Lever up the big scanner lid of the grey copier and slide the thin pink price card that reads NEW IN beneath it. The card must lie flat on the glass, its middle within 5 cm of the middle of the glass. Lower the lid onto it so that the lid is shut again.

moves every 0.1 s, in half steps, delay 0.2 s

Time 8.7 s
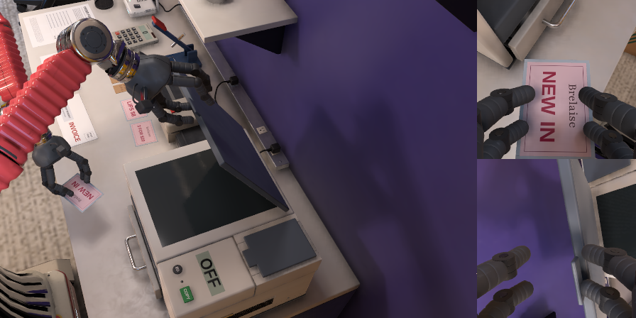C552 R487655407575565512436576490044t518470647i518530647m482530647r482470647e403639332 L401755424542585468439500421038t518527647i518473646m482466648r482534648e339667506

L502432498500490498500m500536487r500464487
L507406495501486496500m500537486r500463486e479442491
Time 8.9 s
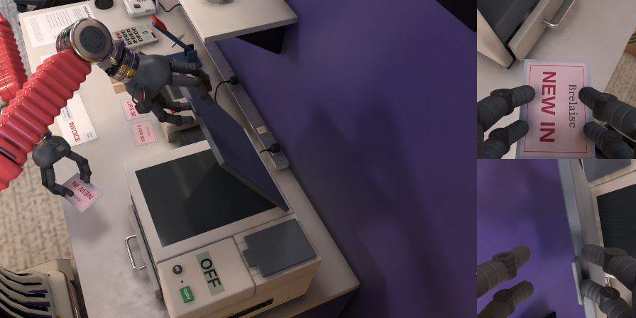C552 R487655407576564512436576490044t518470647i518530647m482530647r482470647e403639332 L401755424542585468439500421038t518527647i518473646m482466648r482534648e339667506

Rm500493498 L515394496501484496500m500538485r500462485e478436484
L529394495499484496500m500539485r500461485e483442479
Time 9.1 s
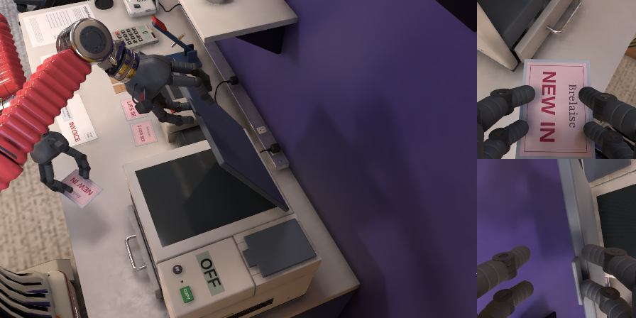C552 R487655407576564512436576490044t518470647i518530647m482530647r482470647e403639332 L401749424544584469442500419038t518527647i518473646m482466648r482534648e337664506

L546398493499484496500m500540484r500460484
L564412490499484496500m500541484r500459484
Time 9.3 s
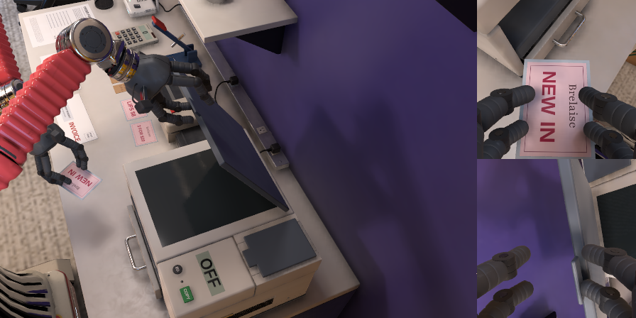C552 R487655407576564512436577490044t518470647i518530647m482530647r482470647e403639332 L403738424547584472447502415038t518527647i518473646m482466648r482534648e334657504

Rm500494498 L581430487499484496500m500542484r500458484
L596454485499484496500m500543483r500457483
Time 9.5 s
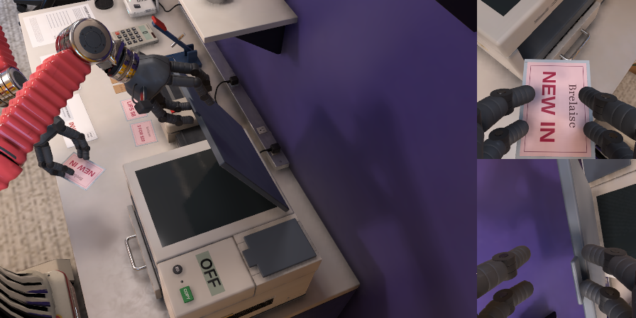C552 R487655407576564511436577490044t518470647i518530647m482529646r482470647e403639332 L408727423550583475452502412038t518527647i518473646m482466648r482534648e333651502

L605474486499482494500e554500444
L610492485497482491500e558508440
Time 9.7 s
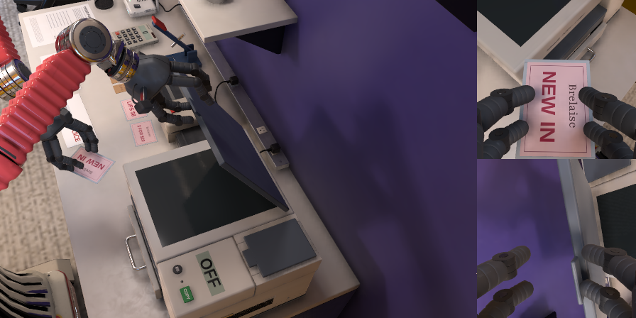C552 R487655407576564512436577490044t518470647i518530647m482529646r482470647e403639332 L416720422552582477457502410038t518527647i518473646m482466648r482534648e336649498

Rm500495499 L608500485497484491500
L610506485497484491500
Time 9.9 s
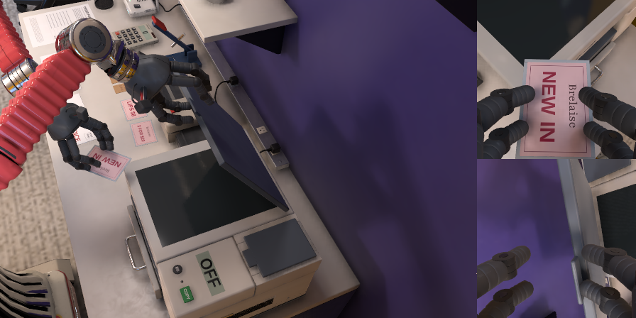C552 R487655407576564512436577490044t518470647i518530647m482529646r482470647e403639332 L428717421555581480463502407038t518527647i518473646m482466648r482534648e342649492

L612508485497484491500
L608510485497484491500
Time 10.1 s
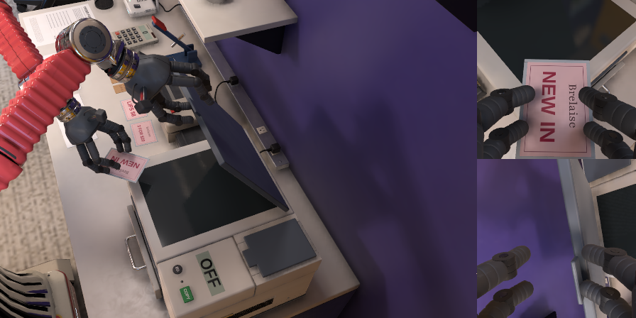C552 R487655407576564512436577490044t518470647i518530647m482529646r482470647e403639332 L439717419558580482469502405038t518527647i518473646m482466648r482534648e348651486

Rm500496499 L607514487497484491500
L603522486497484491500
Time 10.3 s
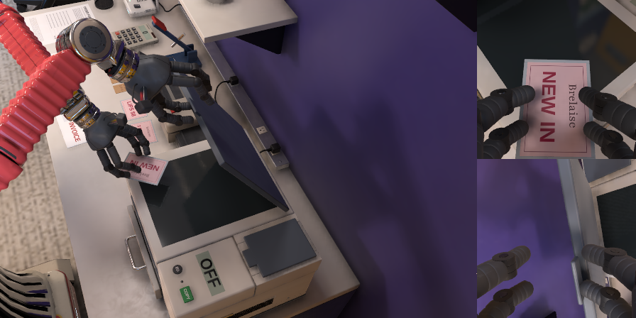C552 R487655407576564512436577490044t518470647i518530647m482529646r482470647e403639332 L451718418560578485474501403038t518527647i518473646m482466648r482534648e355655479

Rm500496500 L595526487497486491500
L579530490
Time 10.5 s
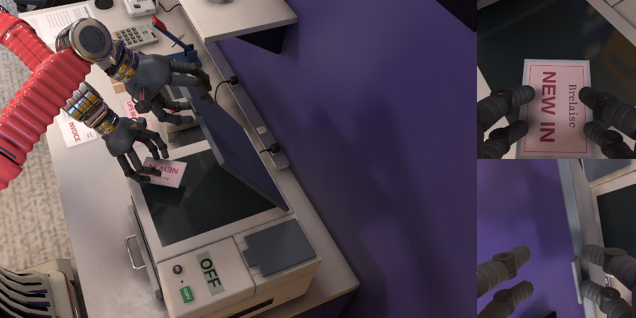C552 R487655407576564512436577490044t518470647i518530647m482529646r482470647e403639332 L463719416563577488480501402038t518527647i518473646m482466648r482534648e361661471

Rm500496500 L558532493
L535532495501500496500
